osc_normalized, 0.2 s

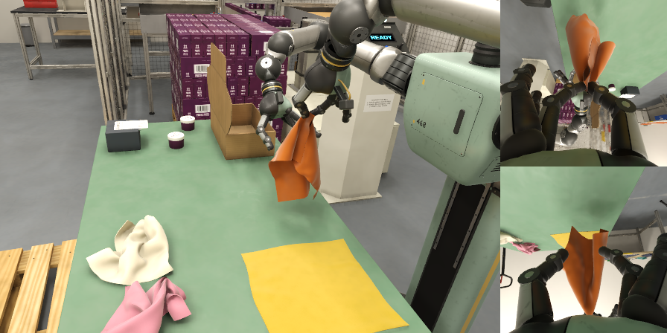R 485 -167 161, 1 69 -72, -100 2 1, 47, tips 0 -34 145, 23 103 129, 0 31 147, -23 102 129. L 482 -15 309, -1 -48 -87, 100 -1 -1, 0, tips 0 14 144, 23 -78 145, 0 -3 145, -23 -78 145. Base. Camera 836 689 587, -26 -84 -48, -96 27 4

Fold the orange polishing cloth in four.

[0.010, 0.012, -0.002, 0.024, 0.002, -0.004, 0.24, 0.000, 0.000, 0.000, 0.000, 0.000, 0.000, 0.000, 0.000, 0.000, 0.000, 0.000, 0.000, 0.016, 0.012, 0.023, -0.016, -0.004, -0.003, 1.00, 0.000, 0.000, 0.000, 0.000, 0.000, 0.000, 0.000, 0.000, 0.000, 0.000, 0.000, 0.000, 0.000, 0.000, 0.000]
